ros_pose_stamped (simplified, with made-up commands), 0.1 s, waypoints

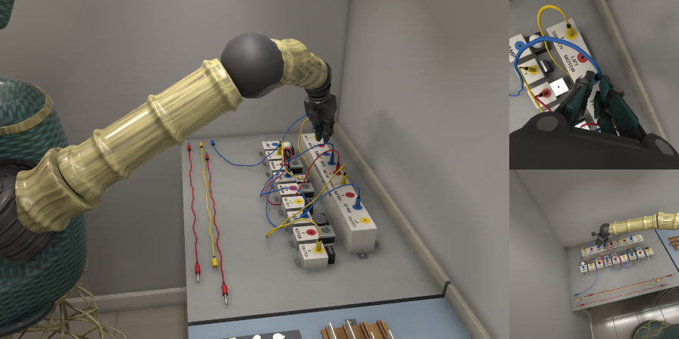R 927 61 161, 33 21 -92, 53 -85 0, 12. Base. Camera 175 -1055 810, 36 78 -51, 91 -42 1
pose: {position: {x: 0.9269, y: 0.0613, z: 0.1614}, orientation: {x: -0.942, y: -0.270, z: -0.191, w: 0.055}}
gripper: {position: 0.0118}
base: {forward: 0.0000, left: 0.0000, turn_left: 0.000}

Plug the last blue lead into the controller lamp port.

pose: {position: {x: 0.9262, y: 0.0613, z: 0.1603}, orientation: {x: -0.942, y: -0.270, z: -0.191, w: 0.055}}
gripper: {position: 0.0000}
base: {forward: 0.0008, left: 0.0000, turn_left: -0.001}
